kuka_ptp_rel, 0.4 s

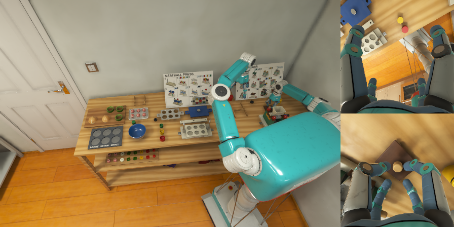R joints 37 52 -35 63 63 -83 119, 496 -490 55, -1 -1 -100, -37 -93 1, 35, tips 0 -24 123, 24 0 123, 0 24 123, -24 0 123. L joints 109 16 -71 59 -75 99 -24, 468 -39 416, 0 0 -100, -1 -100 0, 126, tips 0 73 123, 73 0 123, 0 -73 123, -73 0 123. Torso joints 596. Base. Camera -198 645 1211, 62 -21 -76, -36 -93 -4

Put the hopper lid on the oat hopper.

R: PTP_REL {A1 0.21, A2 -1.69, A3 -2.46, A4 -4.09, A5 0.30, A6 3.69, A7 -1.46}
R: GRIP(35.5)
L: PTP_REL {A1 -0.14, A2 0.03, A3 -0.05, A4 0.17, A5 -0.06, A6 -0.13, A7 0.07}
SET_torso({t1 1.3})
